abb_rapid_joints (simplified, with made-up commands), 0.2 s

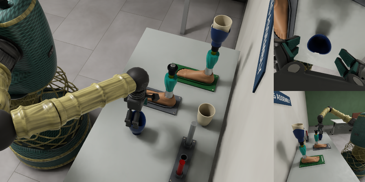R joints 131 50 49 113 -69 -75 -123, 675 -263 140, 0 0 -100, -12 -99 0, 112. Torso joints 441. Base. Camera 809 -921 1192, -12 59 -80, 98 20 0
MoveAbsJ [131.2,50.0,49.4,112.8,-68.7,-74.7,-122.7], v10, fine, tool0;
g_MoveTo 111.7;
Set_torso [440.8];
Set_base [0.0,0.0,0.0];

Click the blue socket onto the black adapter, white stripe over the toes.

MoveAbsJ [130.7,49.9,49.1,113.0,-69.2,-74.0,-123.0], v10, fine, tool0;
